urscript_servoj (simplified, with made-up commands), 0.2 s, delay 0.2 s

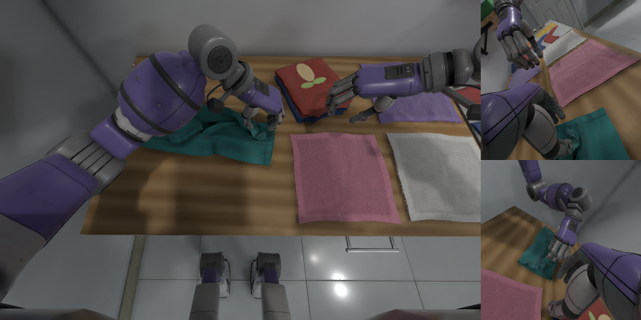R joints 89 80 -75 111 123 -48 -64, 428 -232 903, 6 20 -98, 27 94 20, 40, tips 15 19 124, 21 74 125, 4 74 125, -13 75 122. L joints 69 18 -50 102 61 -82 -28, 440 -51 841, 1 4 -100, -5 100 4, 36, tips 15 -22 124, 21 -73 125, 4 -73 125, -12 -73 122. Torso joints 406. Base. Head 0 66. Camera 154 0 1262, 41 0 -91, 0 -100 0
right: servoj([1.5495, 1.3876, -1.3047, 1.9306, 2.1551, -0.8394, -1.1087])
right: rq_move(149)
right: set_thumb([0.015, 0.019, 0.124])
right: set_index([0.021, 0.074, 0.125])
right: set_middle([0.004, 0.074, 0.125])
right: set_ring([-0.013, 0.075, 0.122])
left: servoj([1.2059, 0.3091, -0.8777, 1.7740, 1.0622, -1.4231, -0.4897])
left: rq_move(160)
left: set_thumb([0.015, -0.022, 0.124])
left: set_index([0.021, -0.073, 0.125])
left: set_middle([0.004, -0.073, 0.125])
left: set_ring([-0.012, -0.073, 0.122])
set_torso([0.406])
set_base([0.000, 0.000, 0.0000])
set_head([0.0013, 1.1499])

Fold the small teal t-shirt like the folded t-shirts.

right: servoj([1.5498, 1.3869, -1.3048, 1.9297, 2.1551, -0.8401, -1.1087])
right: rq_move(148)
right: set_middle([0.004, 0.075, 0.125])
right: set_ring([-0.013, 0.074, 0.122])
left: servoj([1.2455, 0.2598, -0.9138, 1.6550, 1.1496, -1.4412, -0.6801])
left: set_index([0.021, -0.072, 0.125])
left: set_middle([0.004, -0.072, 0.125])
left: set_ring([-0.012, -0.072, 0.122])
